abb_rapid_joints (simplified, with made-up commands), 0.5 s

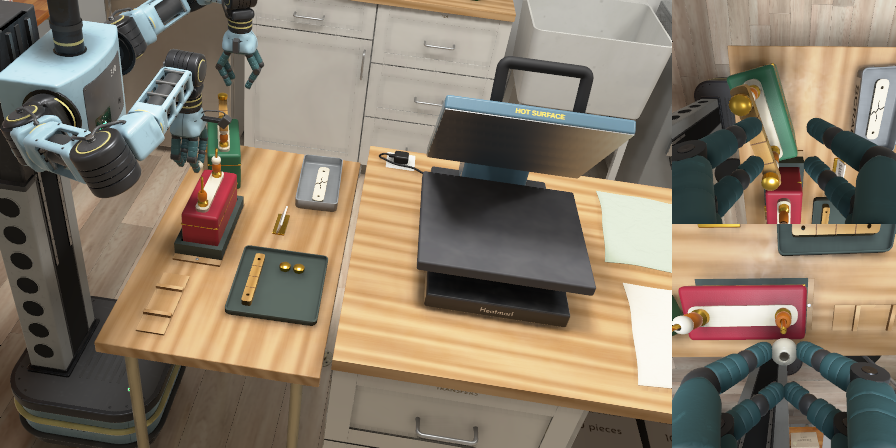R joints 108 41 -85 125 -69 96 -4, 336 -95 236, 0 0 -100, -1 -100 0, 16, tips 18 -16 131, 19 16 131, -19 6 128, -19 -7 128. L joints 114 72 -88 124 -69 106 55, 360 267 261, 0 0 -100, 100 -1 0, 35, tips 18 26 131, 19 -25 131, -19 -25 131, -19 25 131. Torso joints 653. Base. Camera 736 -1334 1090, -4 79 -61, 99 12 9
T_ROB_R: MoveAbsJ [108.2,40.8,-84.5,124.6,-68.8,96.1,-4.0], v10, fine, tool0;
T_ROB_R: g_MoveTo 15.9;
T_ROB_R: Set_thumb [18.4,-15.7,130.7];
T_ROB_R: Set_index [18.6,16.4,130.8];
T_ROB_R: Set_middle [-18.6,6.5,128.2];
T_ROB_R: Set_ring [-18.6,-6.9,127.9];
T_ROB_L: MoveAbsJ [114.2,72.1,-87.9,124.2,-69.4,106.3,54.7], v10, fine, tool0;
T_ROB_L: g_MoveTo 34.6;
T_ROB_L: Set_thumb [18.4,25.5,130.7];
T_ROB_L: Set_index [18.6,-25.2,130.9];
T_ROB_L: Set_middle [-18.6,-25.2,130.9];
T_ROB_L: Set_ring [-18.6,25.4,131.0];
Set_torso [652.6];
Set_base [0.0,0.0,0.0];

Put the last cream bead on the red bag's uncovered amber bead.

T_ROB_R: MoveAbsJ [105.3,40.9,-87.0,125.3,-73.2,93.7,-4.4], v50, fine, tool0;
T_ROB_R: g_MoveTo 1.0;
T_ROB_R: Set_thumb [18.4,-9.3,128.6];
T_ROB_R: Set_index [18.6,4.9,126.8];
T_ROB_R: Set_middle [-18.6,3.8,127.1];
T_ROB_R: Set_ring [-18.6,-4.2,126.8];
T_ROB_L: Set_thumb [18.4,24.9,130.6];
T_ROB_L: Set_index [18.6,-25.3,130.9];
T_ROB_L: Set_middle [-18.6,-25.3,130.9];
T_ROB_L: Set_ring [-18.6,25.0,130.9];
Set_base [-0.1,0.0,0.0];
